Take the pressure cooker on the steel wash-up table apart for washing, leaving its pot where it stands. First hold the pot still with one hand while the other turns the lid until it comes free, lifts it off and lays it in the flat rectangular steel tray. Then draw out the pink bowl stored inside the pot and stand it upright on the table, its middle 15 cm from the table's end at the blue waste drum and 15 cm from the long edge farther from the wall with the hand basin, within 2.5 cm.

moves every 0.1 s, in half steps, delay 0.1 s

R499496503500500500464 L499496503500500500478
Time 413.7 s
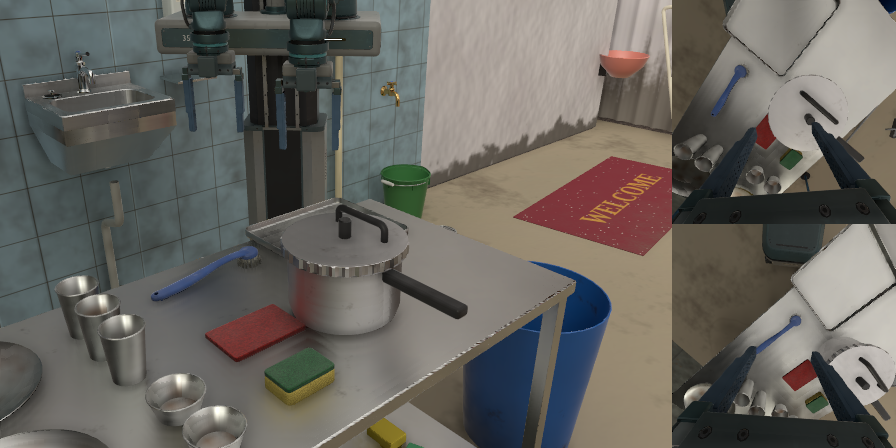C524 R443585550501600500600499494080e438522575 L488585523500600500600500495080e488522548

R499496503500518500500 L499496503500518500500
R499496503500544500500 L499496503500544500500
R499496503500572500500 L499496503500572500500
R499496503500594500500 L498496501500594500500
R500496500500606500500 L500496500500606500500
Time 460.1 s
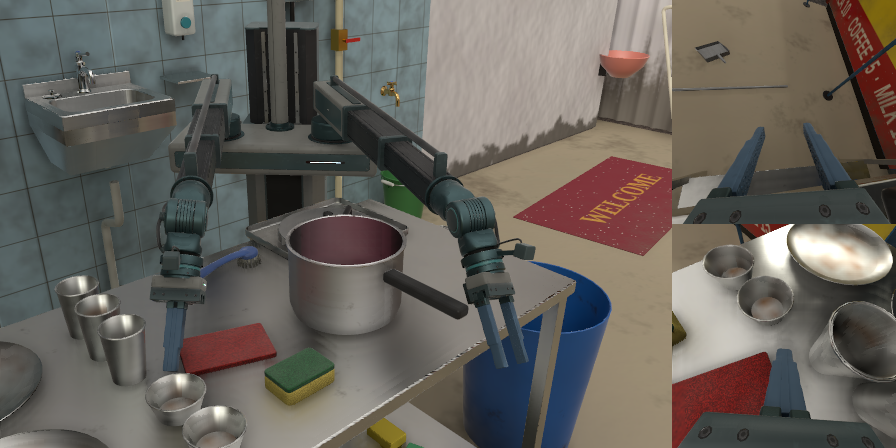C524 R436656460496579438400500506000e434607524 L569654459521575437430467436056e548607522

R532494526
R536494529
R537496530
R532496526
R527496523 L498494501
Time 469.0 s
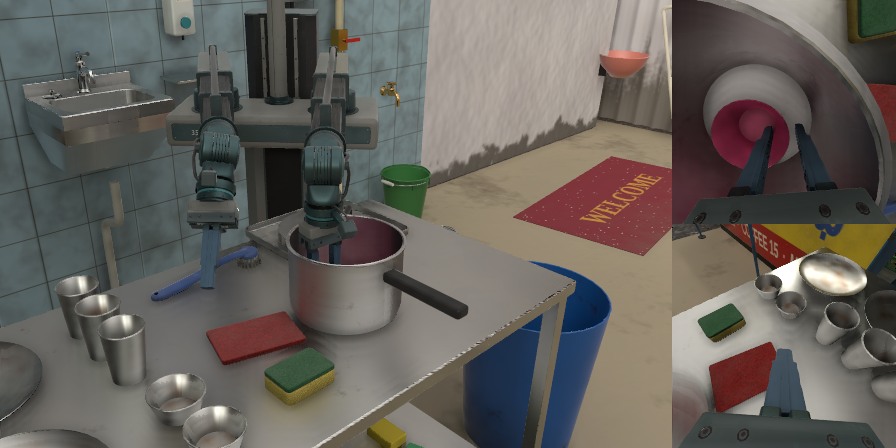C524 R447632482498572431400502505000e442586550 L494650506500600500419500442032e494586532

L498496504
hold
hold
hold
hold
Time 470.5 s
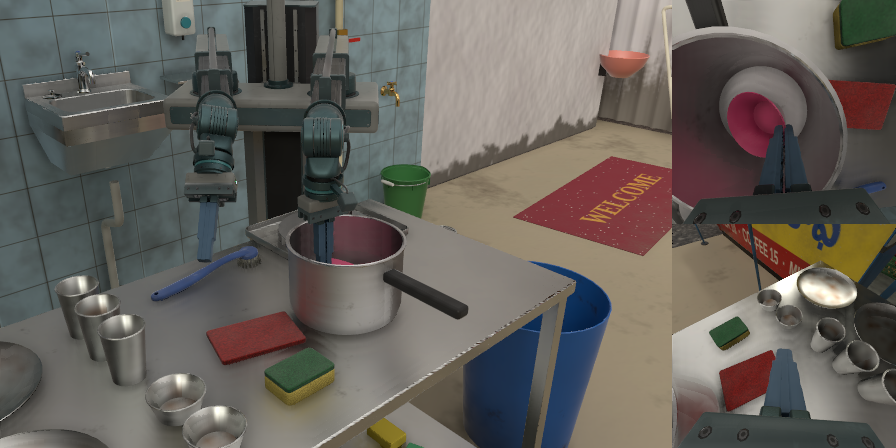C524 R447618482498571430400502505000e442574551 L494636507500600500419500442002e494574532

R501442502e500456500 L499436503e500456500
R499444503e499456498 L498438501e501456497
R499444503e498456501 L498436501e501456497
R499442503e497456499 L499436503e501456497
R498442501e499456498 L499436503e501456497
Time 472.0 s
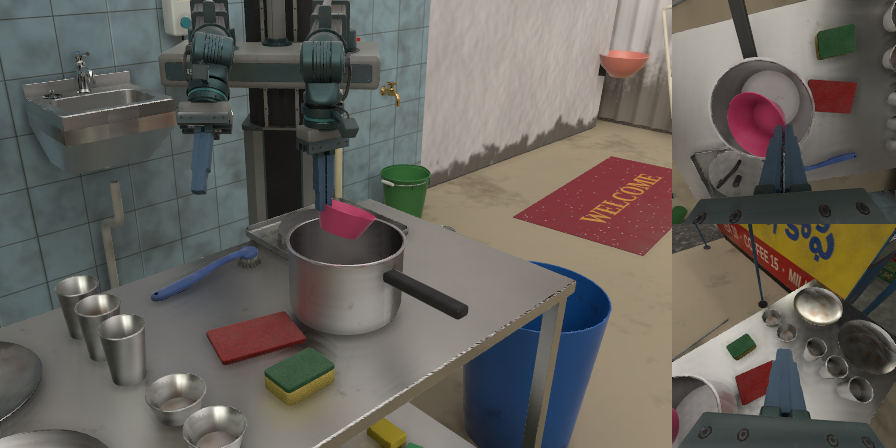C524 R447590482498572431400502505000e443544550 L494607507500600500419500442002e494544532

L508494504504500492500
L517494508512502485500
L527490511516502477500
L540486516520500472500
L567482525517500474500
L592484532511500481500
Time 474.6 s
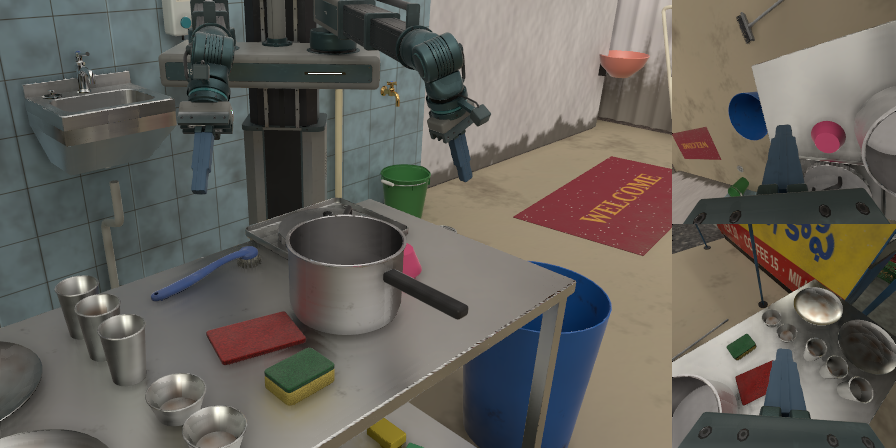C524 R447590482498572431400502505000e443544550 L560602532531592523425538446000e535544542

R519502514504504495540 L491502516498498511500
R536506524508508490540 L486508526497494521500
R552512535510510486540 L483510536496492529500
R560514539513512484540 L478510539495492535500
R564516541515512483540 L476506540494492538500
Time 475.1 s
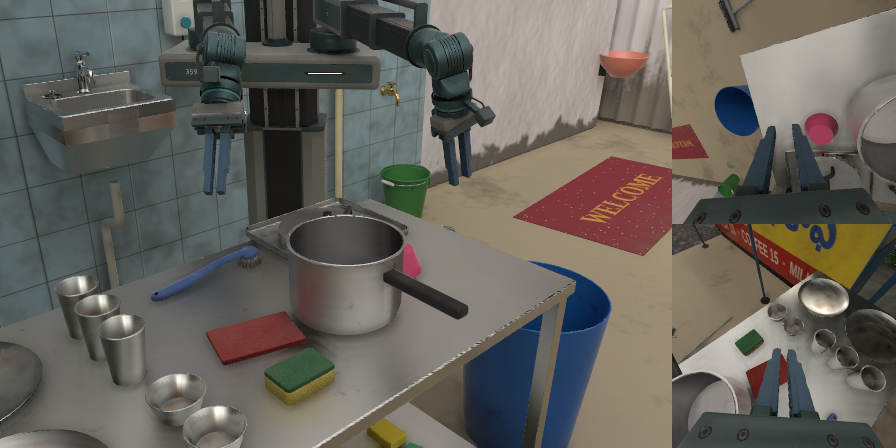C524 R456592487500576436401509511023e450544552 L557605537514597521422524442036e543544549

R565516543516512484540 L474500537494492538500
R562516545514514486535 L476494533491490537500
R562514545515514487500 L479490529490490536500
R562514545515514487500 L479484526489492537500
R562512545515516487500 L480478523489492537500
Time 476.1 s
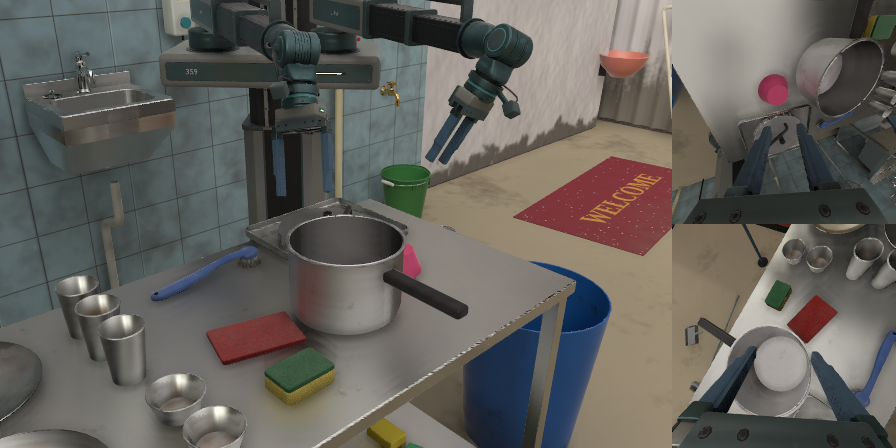C524 R490602510505591459413524542080e477544560 L548598550448585500437462433036e569544573

R558508550517516493500 L498448511484490533500
R557508553517518493500 L504444509482490534500
R557508553517518493500 L511440509482492534500
R557506553517518496500 L514436510479492533500
R555506552517518496500 L519434511478492532500
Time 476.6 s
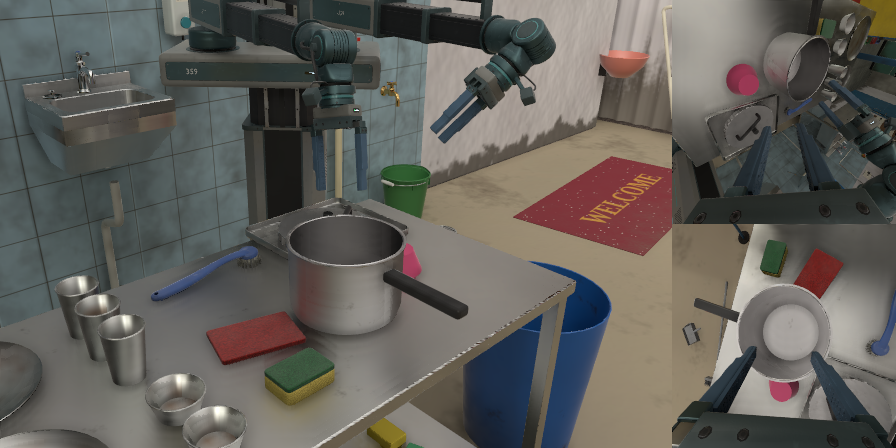C524 R506605524506596473422521559080e491544563 L549585552425564483458434437036e583544585

R556504554518518498500 L525430512478492532500
R554504555518518498500 L529428512477492530500
R556502554517518500500 L533426514477492530500
R554502555517520500500 L537422516476492528500
R554500555518520502500 L543422517473492528500
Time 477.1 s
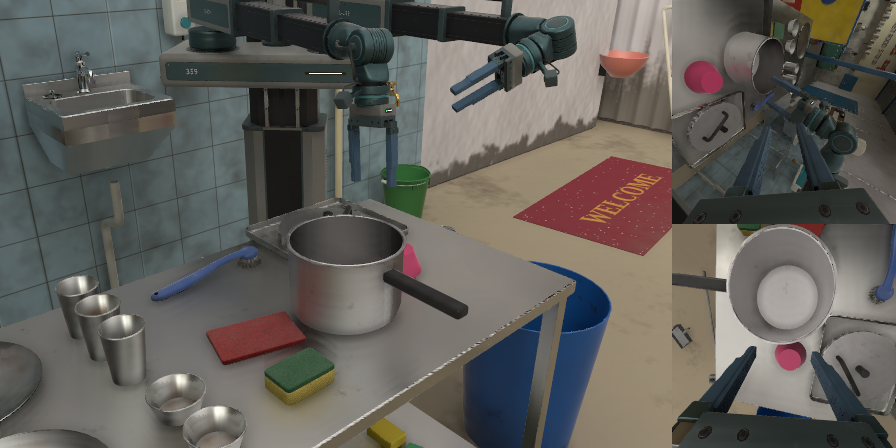C524 R521607538503599488434511574080e506544567 L558567555413536466484414451036e596544596

R549498554517518503500 L544424519475492527500
R539496544512516504500 L538436518478494522500
R526496531508512502500 L529452514486496514500
R511496517 L514472510491498508500
R502496506
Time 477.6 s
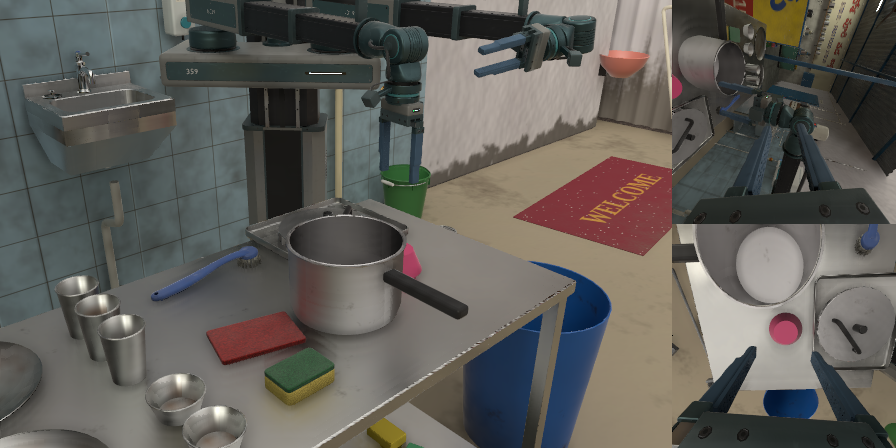C524 R532607549500600499445500584080e516544569 L568552559411512456503405468036e605544603

hold
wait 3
L497494502
L495494503
R497496502
hold
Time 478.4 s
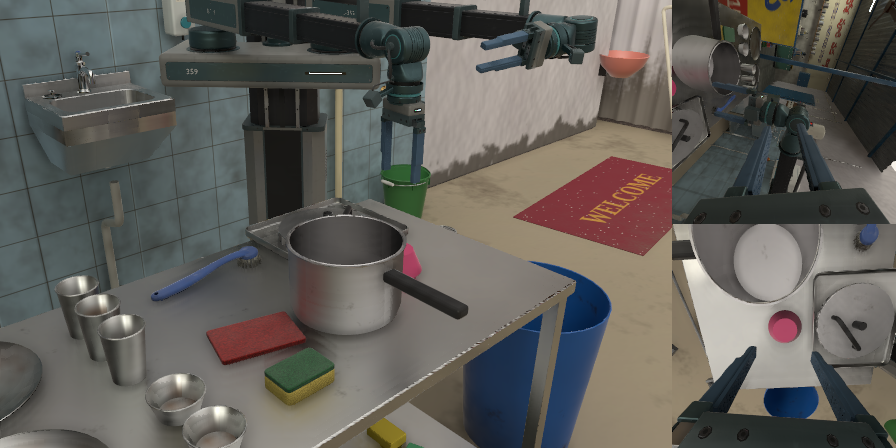C524 R532607549500600500445500583080e516544569 L568552559411511456504405468036e605544604

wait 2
R498498501 L497498502
R498506501e502512496 L497506502e500512500
R498520501e502524496 L497518502e500524500
R497534502e502536496 L499532503e502536499
R497546502e502544499 L499544503e500544500
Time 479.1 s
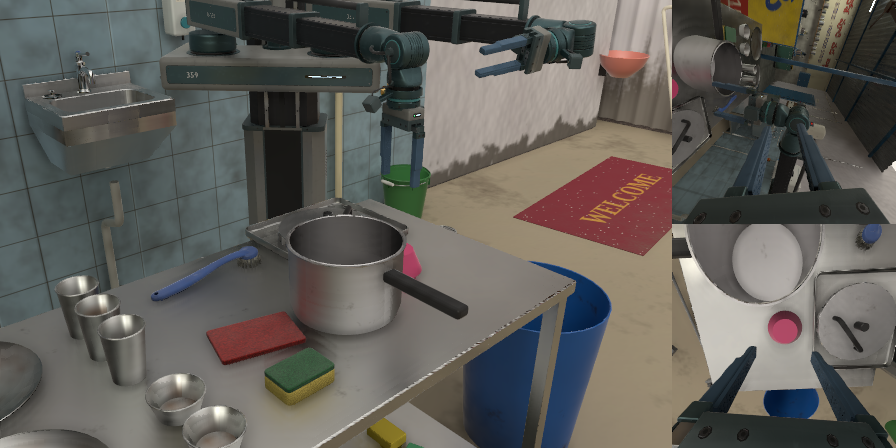C524 R532612549500600500445500583080e516549569 L568556559411511456504405468036e605549604

R499554503e503546498 L498554504e500546500
R499554503e503546498 L497552502e500546500
R499554503e503544498 L497548502e500544500
R497552502e502544496 L497544502e502544499
R498554501e502544496 L498546504e500544500
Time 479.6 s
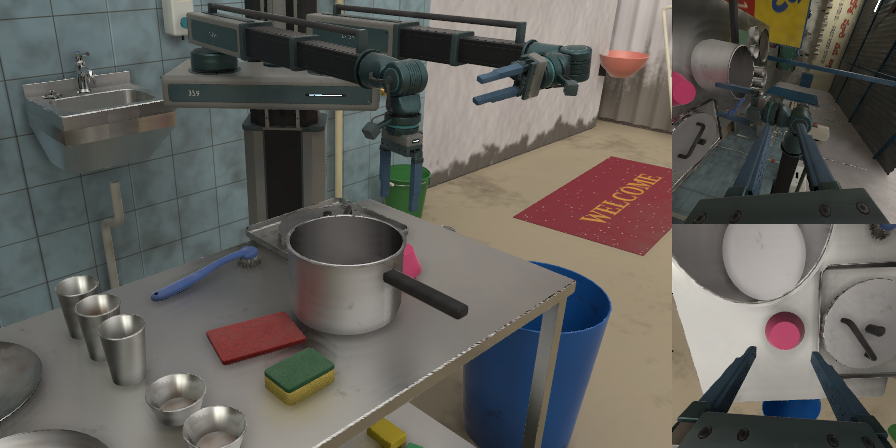C524 R532624549500600500445500583080e516561569 L568570559411513456502405468036e605561604

R498554501e502544496 L499546503e502544499
R498556501e503544498 L499546503e502544499
R497554502e502544499 L498546501e500544500
R498554504e502544499 L497544502e500544500
R499552503e503544498 L497544502e500544500
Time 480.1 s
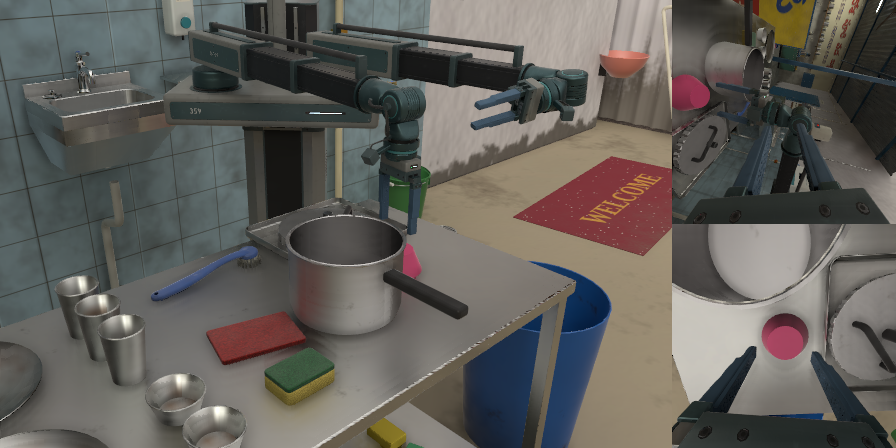C524 R531637549500600500445500583080e516574569 L568582559411513456502405468036e605574604

R498550501e503544498 L497540502e500544500
R498540501e502544496 L498532501e503544501
R498526501e502530496 L499520503e503530501
hold
hold
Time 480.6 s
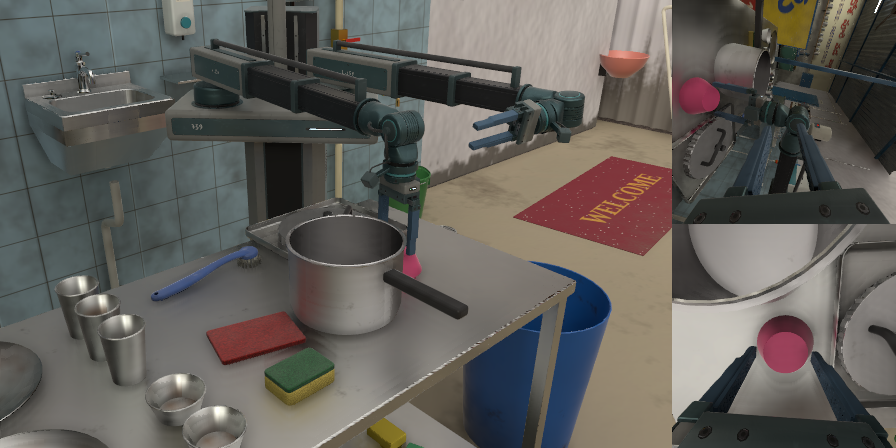C524 R532646549500600500445500583080e516583569 L568590559411511456504405468036e605583604

L497494502
hold
hold
R498496504
R497496507
R497496507
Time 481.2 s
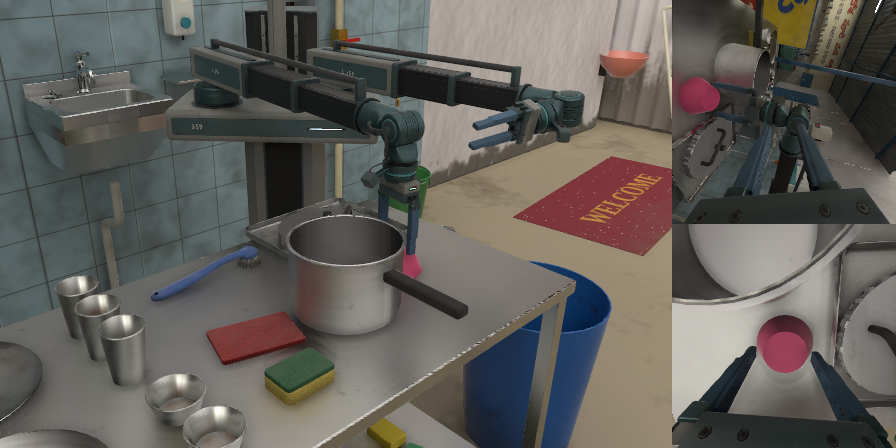C524 R531645549500600500445500583080e516582570 L568590559411511456503405468036e605582604

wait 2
R498498501
R498504501e503508498 L497504502e500508500
R498514501e503518498 L497514502e500518500
R498520501e503522498 L498518501e500522500
L499510503
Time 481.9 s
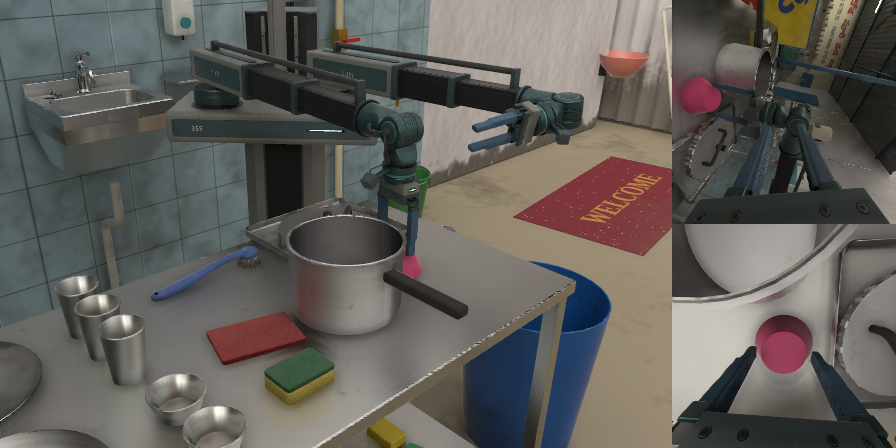C524 R531648549500600500445500583080e516585570 L567593559411512456503405468036e605585604

hold
L498494504
hold
hold
R499498503500500500460
R499498503500500500460
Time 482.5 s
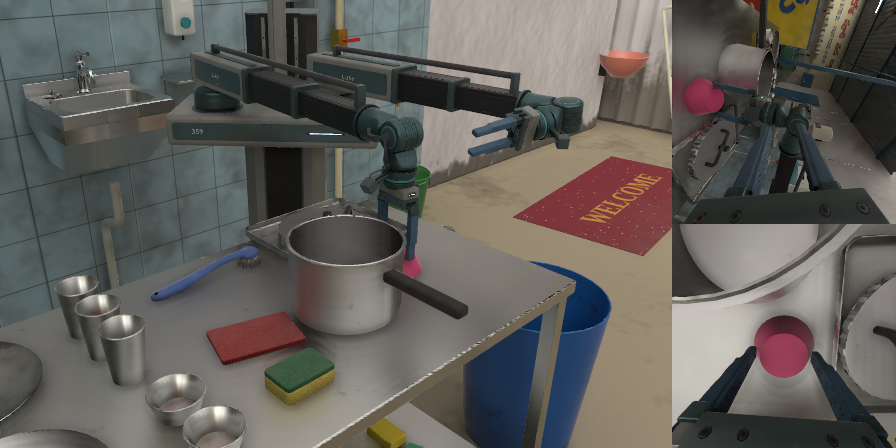C524 R531649549500600500445500583080e516586570 L568594559411511456503405468036e605586604

R499496503500500500460
hold
hold
R498496501500500500490
R498496501500500500490
R498496501500500500490
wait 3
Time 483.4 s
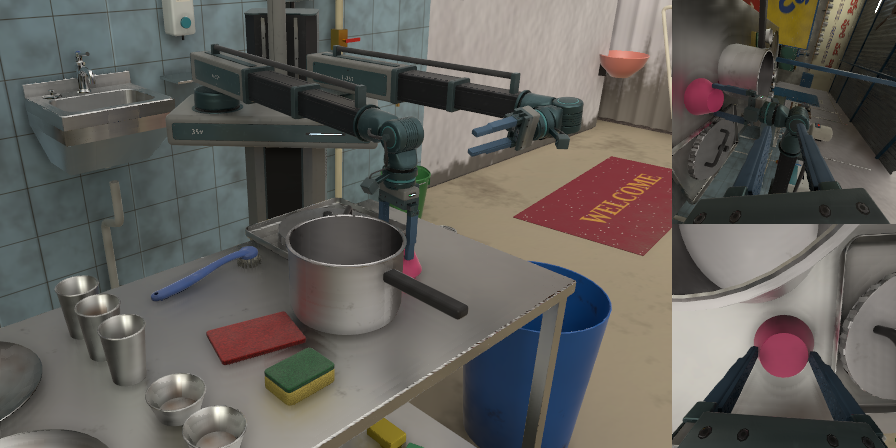C524 R531649549500600500445500584074e516586570 L568594559411511456504405468036e605586604

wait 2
R498494501 L498492501
R498482501e502484499 L498482501e500484500
R498464501e502468499 L498464501e500468500
R497452502500500500460e500458500 L497452502e500458500
R498498501500500500460e500490500 L497498502e500490500
R499518503500500500460e502522499 Le502522499
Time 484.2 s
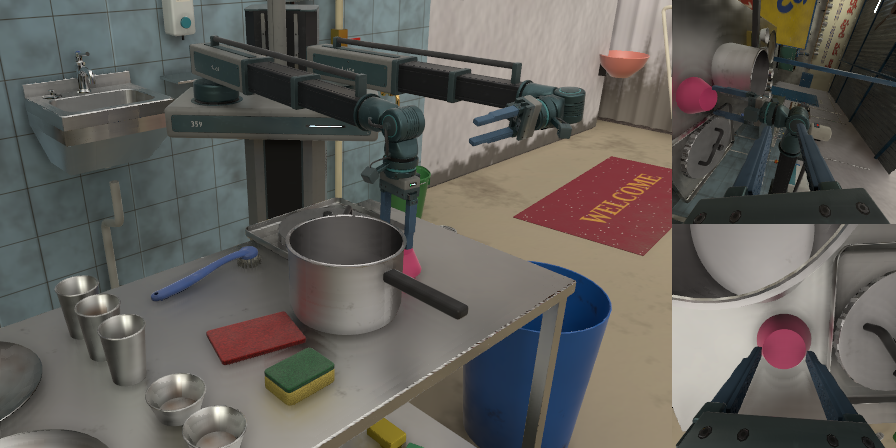C524 R531643549500600500445500584064e516580569 L567588559411512456503405468036e605580603

R500520500500500500460
R498500501500500500460 L499496503
R497492502500500500461
hold
hold
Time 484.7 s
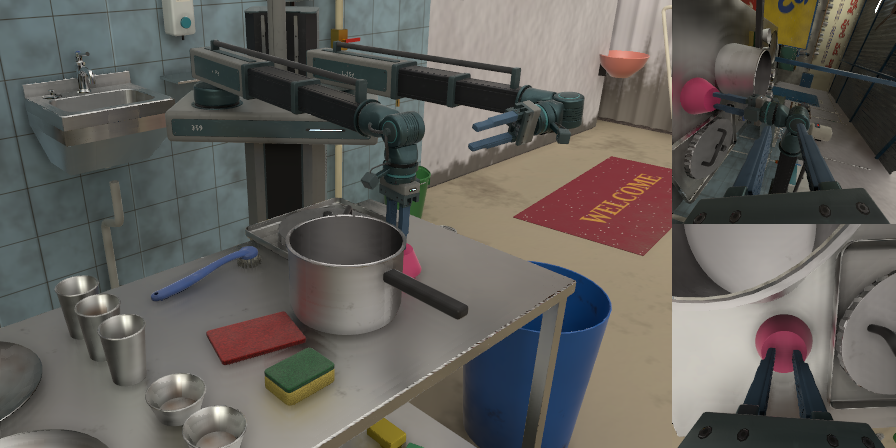C524 R531646549500600500445499584024e516583569 L568591559411511456503405468036e605583604

hold
hold
R499496503
R492496498497500502540 L498494501514498507506
R481496489493500507540 L498494501541494521500
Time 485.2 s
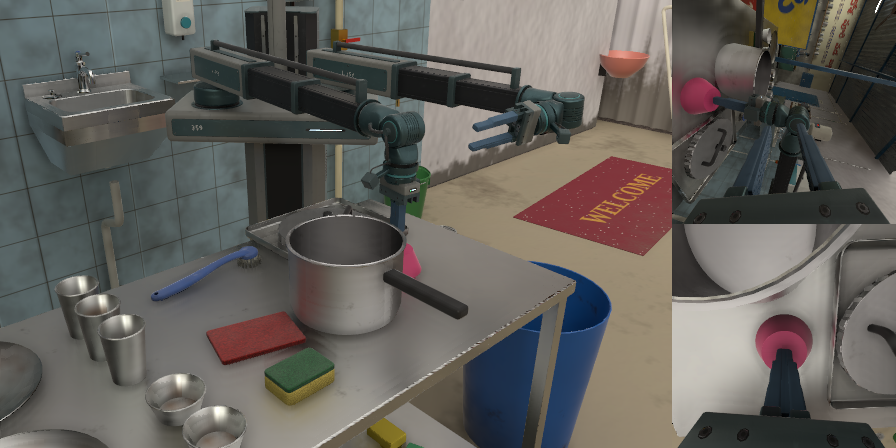C524 R531646549499600500445500584000e516583569 L568591559411511456506407465036e605583604

R472494483491500511540 L497496502567492532500
R468494481490500514540 L498496504586490541500
R468492481490500514540 L499496503596488546500
R471490481490500514540 L498496501600486548500
R477492487492500510528 L498496501578490537500
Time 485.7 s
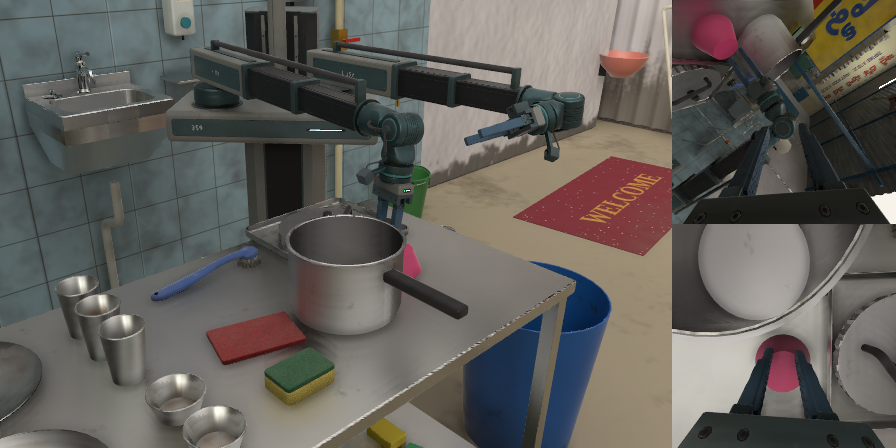C524 R523645544487599491445501584046e516583569 L568591559411511456538465414042e605583604

R487494495 L497494502539496519500
hold
hold
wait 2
L499498503
R499504503e503510498 L499506503e501510502
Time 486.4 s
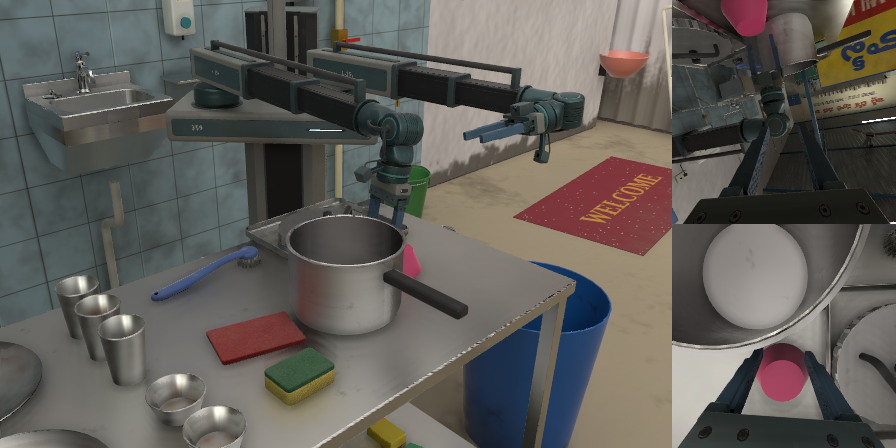C524 R522645543485598490445501584060e515583569 L568591559411511456542484411042e605583603

R498518501e503522498 L498518504e501522502
R498526501e503530498 L497524502e498530501
R498522501e503526498 L498520501e500526500
hold
hold
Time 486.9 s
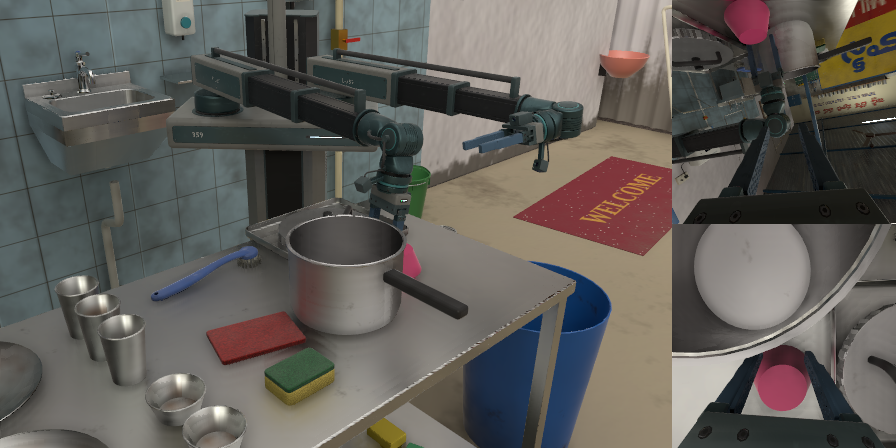C524 R522651543485598490445501584060e516589569 L568596559411511456542484411042e605589603

hold
hold
R506496506 L506490516513494508500
R512496511 L512486528524490518500
R521496517 L515484536529488521500
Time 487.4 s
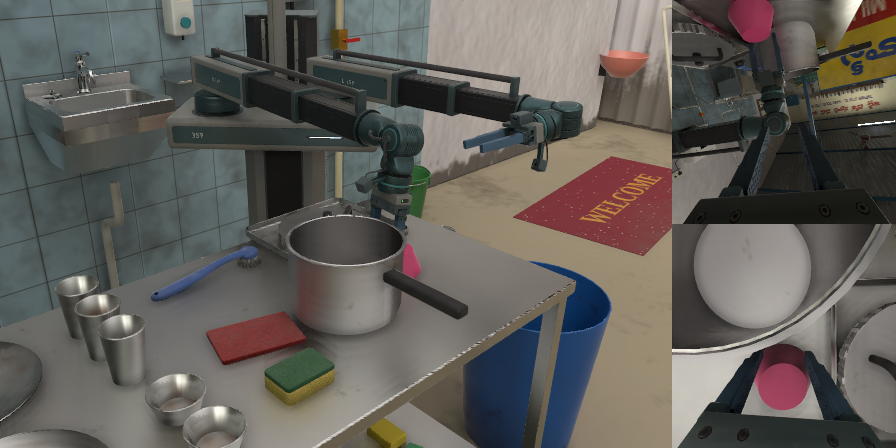C524 R523650544485598490445501583060e517588570 L569595562412510454546494411042e605588607

R526496521 L516484535529488521500
R533496524 L516484535529490521500
R537496526 L516484535530490523500
R538496528 L516484535528490524500
R538496528 L516484535527490523500
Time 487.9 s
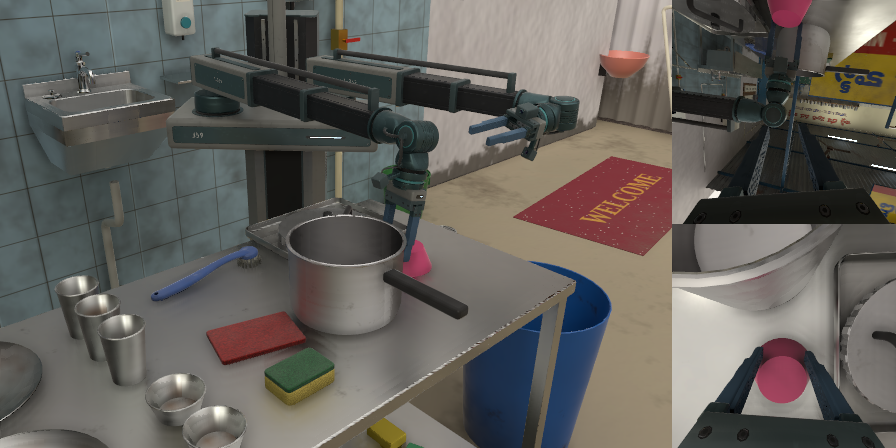C524 R532650550485598490445501584060e525588575 L574592571415505447552528419042e607588619

R538496528 L518484534527490523500
R538496528 L518484534527490525500
R538496528 L519482535527490525500
R538496528 L519484535527492525500
R538496528 L521484534527492525500
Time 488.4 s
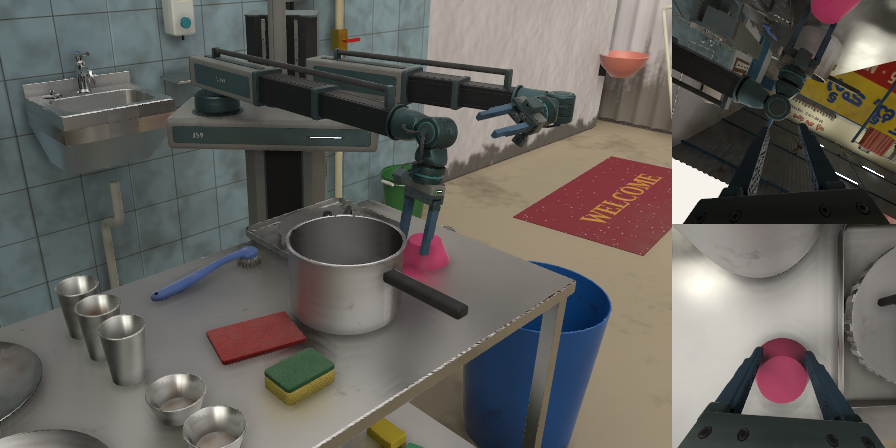C524 R542650556485598490445501583060e532588580 L579589579419500441549556433042e608588628

R537496526 L521484534525492527500
R538496528 L522482536525492527500
R538496528 L522482536526492528500
R538496528 L522484536525492529500
R538496528500500500500 L521484534523492528500
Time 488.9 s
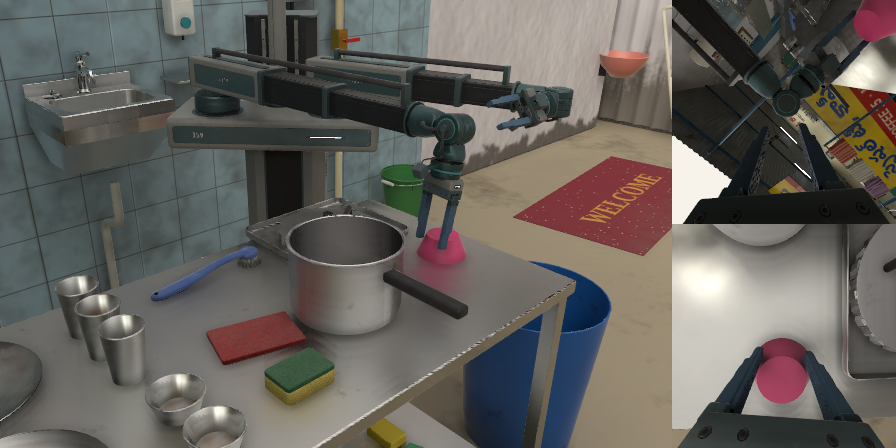C524 R553650563485598490445501583060e544588587 L586586588425495434534583455042e610588642

R538496528 L522484536523492528500
R538496528 L522482536523494530500
R534496525 L523482538523494530500
R529496521 L525484536523494530500
R527496518 L525482536521494532500
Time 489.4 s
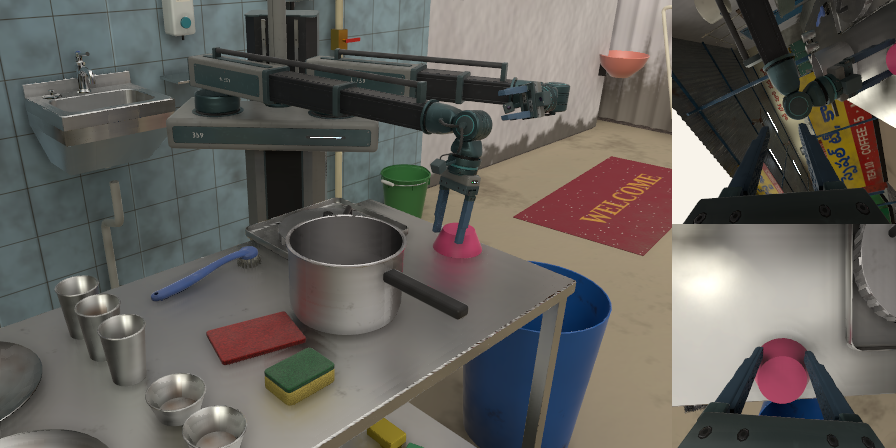C524 R563650570485598490445500583060e552588592 L592583598432490428511597476042e612588653

R521496517 L525482536520494530500
R516496513 L520486533517496525500
R511496509 L514488524512498518500
R506496506 L506490513507498510500
hold
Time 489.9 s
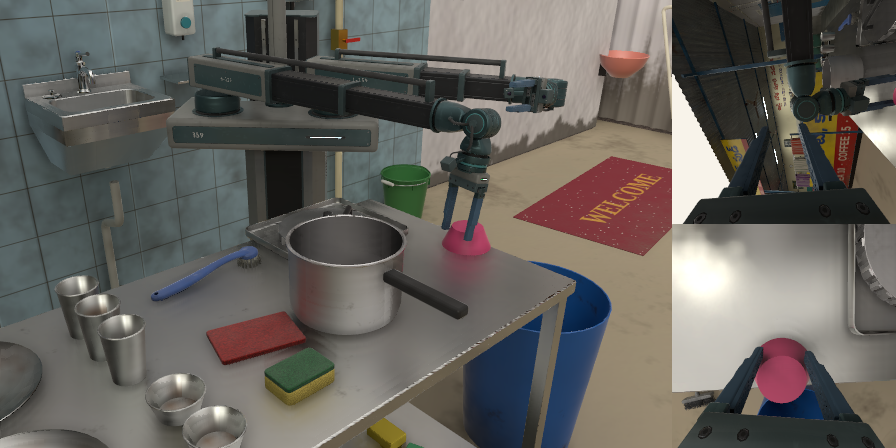C524 R567650573485598490445500584060e556588594 L597581604437486424491599489042e613588661

L498496501500500500500
L498496501
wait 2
R502496503
R504496507
R508496509
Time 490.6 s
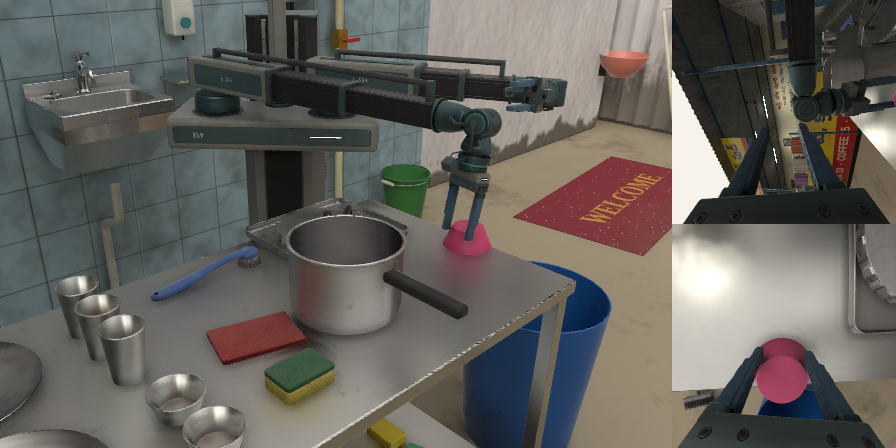C524 R568650573485598490445500584060e557588595 L597580604437486424491599490042e613588661

R508496509
R507496507
R503496505
hold
R494496499498500501500
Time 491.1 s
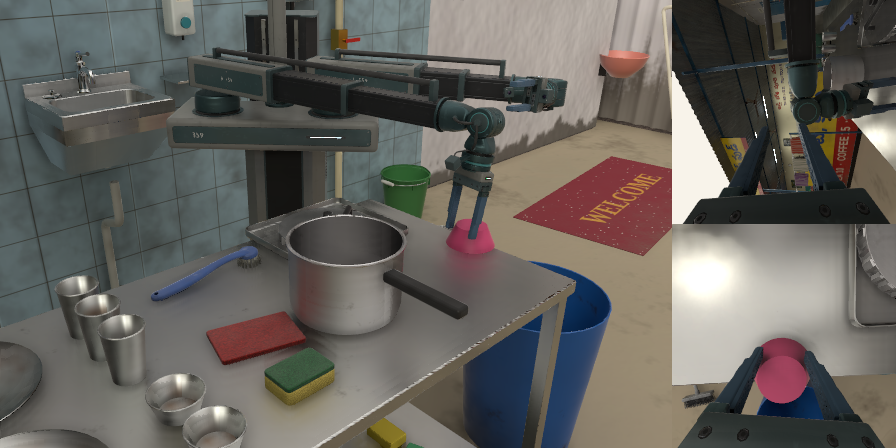C524 R570650574485598490445500584060e559588596 L597580604437486424491599489042e613588661

R481492489493500507500
R463486477487500513500
R442480464479502519500
R429472456474502522500
R420466460473502525500
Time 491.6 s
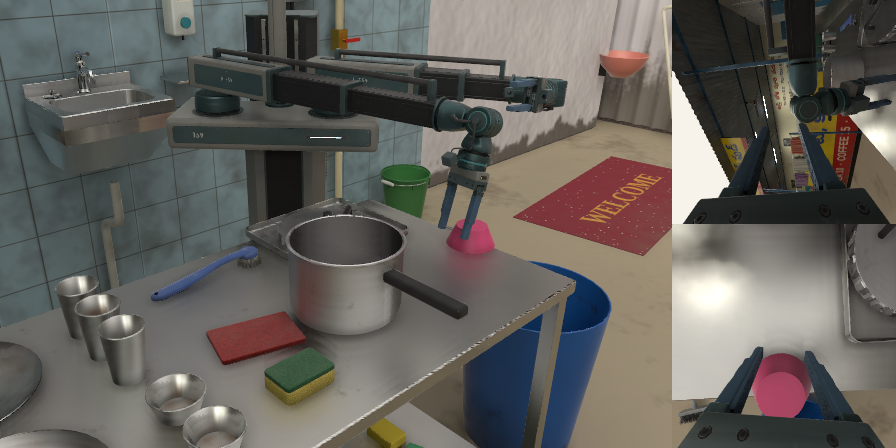C524 R561648568474594479445504584060e556588597 L597581604437486424491599489042e613588661

R412460465473504525500
R403458478475504524500
R395460491478506522500
R390462502482506520500
R390464509483506518500
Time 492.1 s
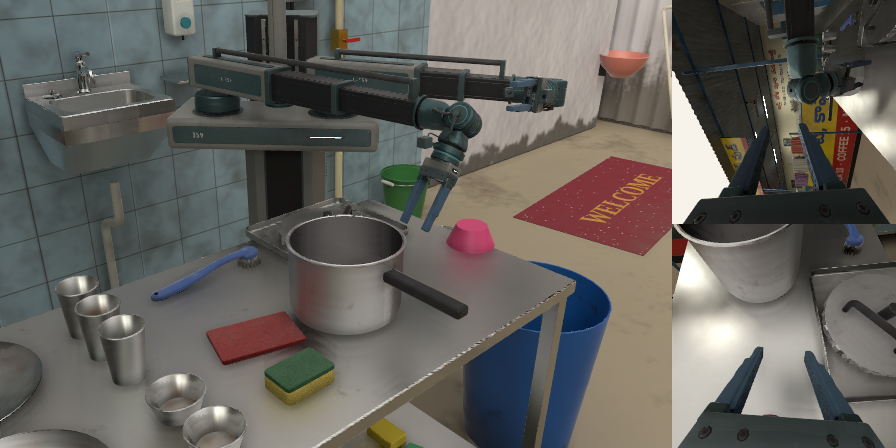C524 R536639562455580461447511584060e542588603 L597580604437486424491599489042e613588661

R391464513485506517500
R392466515486508514500
R391468518487508513500
R392470519489508512500 L498494501500500500478
R392472519491508511500 L495484496495500503500
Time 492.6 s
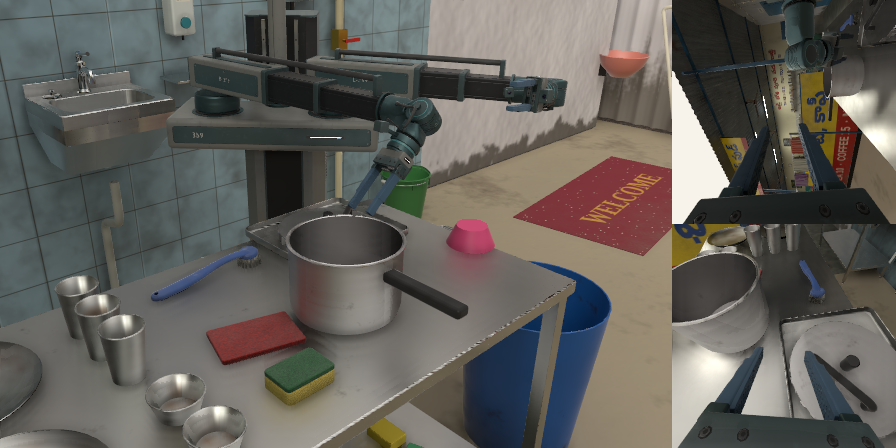C524 R507631565442568455451515586060e522588611 L597580604437486424491599489042e613588661

R392476522491508508500 L491472490490502507500
R390482523493508507500 L486460486487504509500
R391486525496510505500 L484454484485504513500
R394490525497510502500 L486450483483502514500
R394492525497510502500 L487448485483502514500
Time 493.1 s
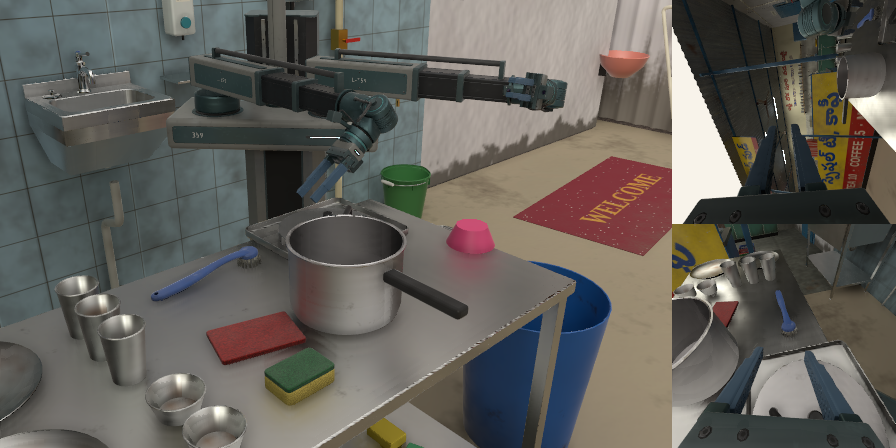C524 R478627571434561456457517589060e499588617 L595572601437474427483596480020e611588655

R393492527498512501500 L488450486483504514500
R394494528498512501500 L489450488483504514500
R393494531498512501500 L491452490483504514500
R393494531498512501500 L492452491484504516500
R393496531497514499500 L494454494484506516500
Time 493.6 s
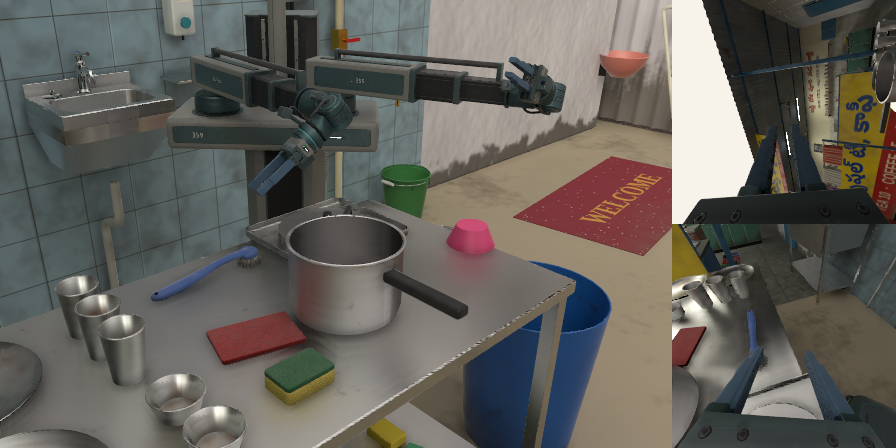C524 R450626578429560462466518592060e477588622 L593561597439455435470589466020e608588648

R394496533497514499500 L494454494484506516500
R394496533497516499500 L497456495484504516500
R395496534498516501500 L497458495484504516500
R394498535500516500500 L498460497484506516500
R394498535499518498500 L501460497485506517500
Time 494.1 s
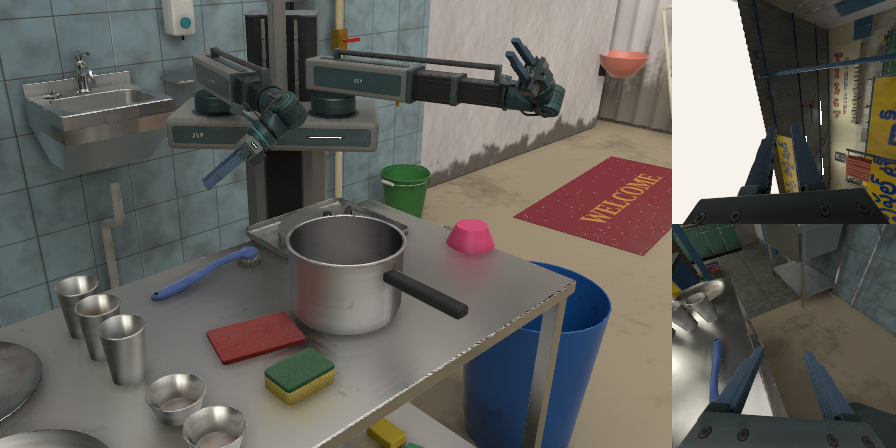C524 R422626586425559471479520596060e455588627 L592550595444438446456578456020e605588641

R394498535497518499500 L502462499485506517500
R396498536497518499500 L503464501487506516500
R396500539499520498500 L503470501489504512500
R396502539499522498500 L501478502492504510500
R396500539498522497500 L501486502494502506500
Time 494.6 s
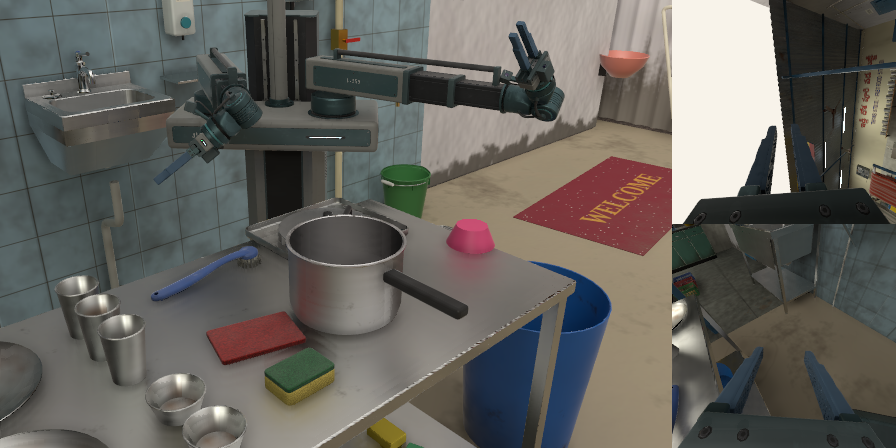C524 R394626595422560484496521598060e434588630 L593542594451425456444566450020e603588635

R397500540496522498500
R397500540497522499500
R401500540497522499500
R417500534497520499500
R439500527497514499500
